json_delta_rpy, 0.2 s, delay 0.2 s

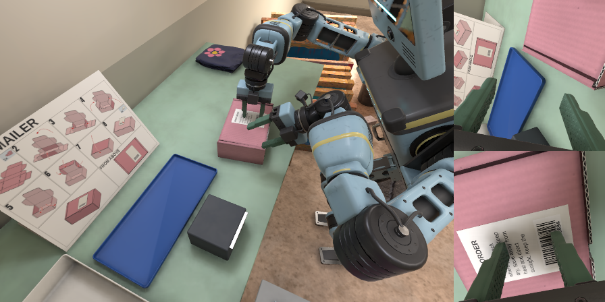R 545 -29 88, 1 1 -100, -99 12 -1, 47. L 522 135 151, 80 -10 -59, -58 7 -81, 70. Base. Camera 546 629 641, 9 -65 -75, -99 -12 -2

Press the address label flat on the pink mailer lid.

{"right": {"position": {"x": -1.9, "y": 2.1, "z": 19.8}}, "left": {"position": {"x": 13.3, "y": 35.5, "z": 7.2}, "rotation": {"roll": 0.7, "pitch": 3.1, "yaw": 0.0}}}
